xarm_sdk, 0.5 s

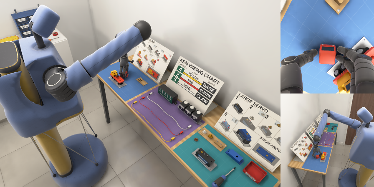R 642 175 28, -2 -2 -100, -72 -69 3, 60, tips 0 -42 177, 15 40 178, -15 41 178. Base. Camera 48 -1158 1154, 36 63 -69, 87 -50 0
arm.set_servo_cartesian([642.4, 174.5, 27.8, 178.4, 0.0, -46.2])
arm.set_gripper_position(337)
arm.move_thumb(0.0, -42.4, 176.6)
arm.move_index(15.2, 40.2, 177.7)
arm.move_middle(-15.2, 40.5, 178.1)
base.move(0.0, 0.0, 0.0)

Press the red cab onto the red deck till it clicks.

arm.set_servo_cartesian([642.5, 174.5, 27.9, 178.6, -0.1, -46.2])
arm.set_gripper_position(288)
arm.move_thumb(0.0, -37.4, 176.7)
arm.move_index(15.2, 36.2, 177.7)
arm.move_middle(-15.2, 35.5, 178.1)
base.move(0.0, 0.1, 0.0)
